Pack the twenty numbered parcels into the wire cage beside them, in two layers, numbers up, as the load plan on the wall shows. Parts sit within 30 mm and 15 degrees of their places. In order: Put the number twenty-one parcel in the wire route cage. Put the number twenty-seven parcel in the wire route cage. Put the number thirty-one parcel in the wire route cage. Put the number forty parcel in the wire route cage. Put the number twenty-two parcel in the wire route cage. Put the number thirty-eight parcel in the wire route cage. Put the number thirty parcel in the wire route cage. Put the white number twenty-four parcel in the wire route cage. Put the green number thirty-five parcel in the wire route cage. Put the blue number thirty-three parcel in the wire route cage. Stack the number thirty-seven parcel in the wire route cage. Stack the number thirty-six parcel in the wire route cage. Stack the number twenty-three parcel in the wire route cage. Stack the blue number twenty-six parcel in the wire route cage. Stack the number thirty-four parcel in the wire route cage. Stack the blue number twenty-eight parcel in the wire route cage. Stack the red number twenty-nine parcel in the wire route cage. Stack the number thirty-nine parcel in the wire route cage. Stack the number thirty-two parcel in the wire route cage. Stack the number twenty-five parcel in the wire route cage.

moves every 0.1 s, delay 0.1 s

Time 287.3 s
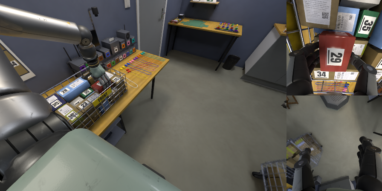C549 R613555276499600500447499585126t500425645i523574647m500574647r477574647e610486201 L432619375500600501416499554072t500547645i523457647m500457647r477457647e398511317 E529549

L501509498
L501504499500500500500
hold
hold
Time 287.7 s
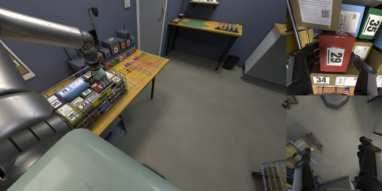C549 R613555276499600500447499585126t500425645i523574647m500574647r477574647e610486201 L433622375500600501416499554072t500547645i523457647m500457647r477457647e399513318 E529549

L500498498
Lt500489499i500507500m500506499r500506499
Lt500496500i500502500m500502500r500502500
Lt500501500i500499500m500499500r500499500
hold
Li500499500m500499500r500499500
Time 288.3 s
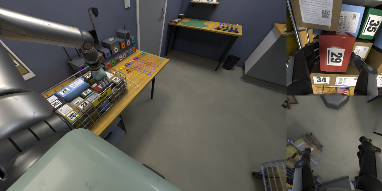C549 R613555276499600500447499585126t500425645i523574647m500574647r477574647e610486201 L433622375500600501416499554076t500549645i523455647m500456647r477456647e398513318 E529549

Lt500501500i500499500m500499500r500499500
Lt500502500i500497500m500497500r500497500
Lt500503500i500497500m500497500r500497500
Li500498500
L500499499t500501500i500498500m500498500r500498500
L500498499t500499500
L501494499497500496500
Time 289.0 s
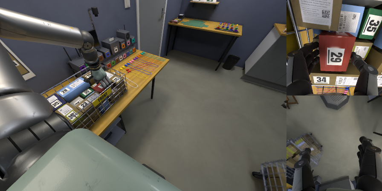C549 R613555276499600500447499584126t500425645i523574647m500574647r477574647e610486201 L433622375500600501416499554081t500552645i523453647m500452647r477452647e399513318 E529549

L501490499494501491500
L502490498492501488500
L503492497491500486500
L503494497491500485500
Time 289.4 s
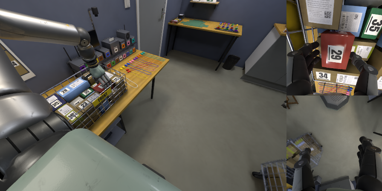C549 R613555276499600500447499584126t500425645i523574647m500574647r477574647e610486201 L434619375514599491417516553081t500551645i523452647m500452647r477452647e396515317 E529549

L503494497491500485500t500499500
L504494496490500485500
L504494496490500485500
L504494497491500486500t500499500
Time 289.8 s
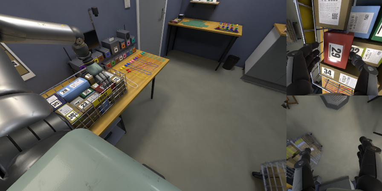C549 R613555276499600500447499585126t500425645i523574647m500574647r477574647e610486201 L436616374536591477424542549081t500551645i523452647m500452647r477452647e396519319 E529549

L504495497493500488500
L502497497496500492500
hold
Lt500499500
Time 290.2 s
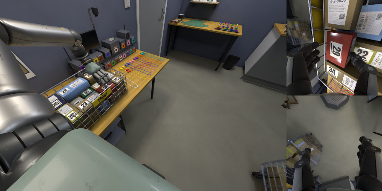C549 R613555276499600500447499584126t500425645i523574647m500574647r477574647e610486200 L437615373548582469431557544081t500551645i523452647m500452647r477452647e396522321 E529549

L501499498
hold
hold
L501499498
L501499497
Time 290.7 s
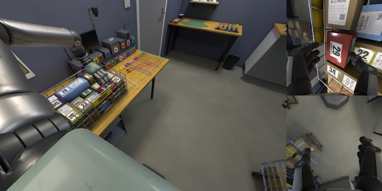C549 R613555276499600500447499585126t500425645i523574647m500574647r477574647e610486201 L437615373548582469431557544081t500551645i523452647m500452647r477452647e396522321 E529549

hold
hold
hold
L498496500t500503500i500497500m500497500r500497500
L495491502
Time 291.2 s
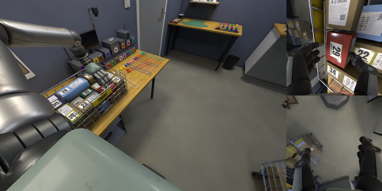C549 R613555276499600500447499584126t500425645i523574647m500574647r477574647e610486201 L437615372548582469431557544081t500551645i523452647m500452647r477452647e396522320 E529549

L494485503
L495479501t500501500
L492471498
L485466495500500501500
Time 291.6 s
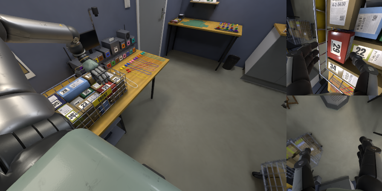C549 R613555276499600500447499584126t500425645i523574647m500574647r477574647e610486200 L434608374548582469431557544086t500553645i523449647m500449647r477449647e398516319 E529549

L471471490501499502500
L458481486502499503500
L451490483502498504500
L449495481502498504500
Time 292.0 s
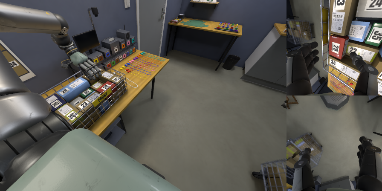C549 R613555276499600500447499585126t500425645i523574647m500574647r477574647e610486201 L419597370546584472428554544086t500553645i523449647m500449647r477449647e396509312 E529549

L451498479502498504500
R501500499 L451499477502498505500
L453499476502498505500
L453499475502498505500
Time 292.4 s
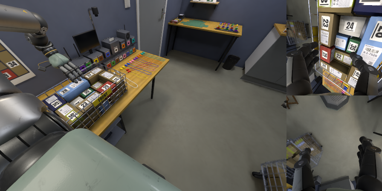C549 R614555276499600500447499584126t500425645i523574647m500574647r477574647e610486201 L398597361542588477424548543086t500553645i523449647m500449647r477449647e392506304 E529549

L455499474502498505500
L454499472502498505500
L455498470502498505500
L457498470502498505500
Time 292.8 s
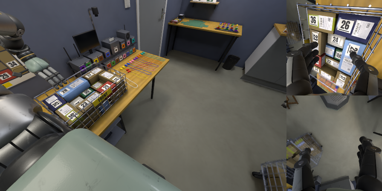C549 R614555276499600500447499585126t500425645i523574647m500574647r477574647e610486201 L377597350537591481419541542086t500553645i523449647m500449647r477449647e389504297 E529549

L457499468501498505500
L457499467501498505500
L459498466502498505500
L460498465502498505500
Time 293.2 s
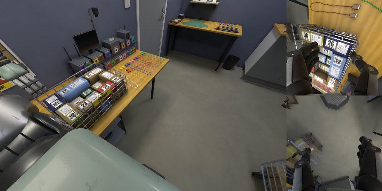C549 R614555276499600500447499585126t500425645i523574647m500574647r477574647e610486201 L358597337531594485415535541086t500553645i523449647m500449647r477449647e386502289 E529549

L461499463502498504500
L461499462502498504500
L462499461501498505500
L464499460501498505500
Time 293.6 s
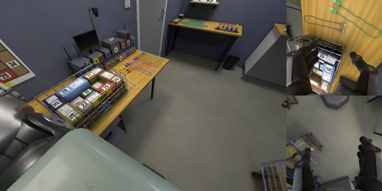C549 R614555276499600500447499585126t500425645i523574647m500574647r477574647e610486201 L340597321526596489412528539086t500553645i523449647m500449647r477449647e383502282 E529549

L465498459502498505500
L466498459502498505500
L467499457501498505500
L469501456501498504500
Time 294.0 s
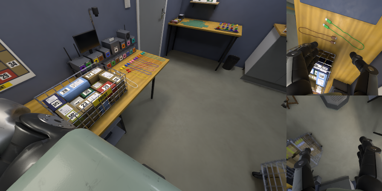C549 R614555276499600500447499584126t500425645i523574647m500574647r477574647e610486201 L324596304520598492409521537086t500553645i523449647m500449647r477449647e381503275 E529549

L470503456501498504500
L471504455501498505500
L473506454502498505500
L475509454502498505500
